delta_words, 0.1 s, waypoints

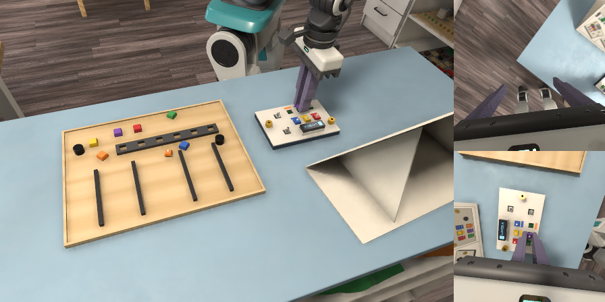R 195 514 596, 0 100 0, -32 0 95, 14. L 520 319 902, 0 100 0, -41 0 -91, 128. Base. Camera 552, 2 76 65, 100 -3 0

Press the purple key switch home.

R up 3 tipaway 0 close 7 L right 0 B500500500
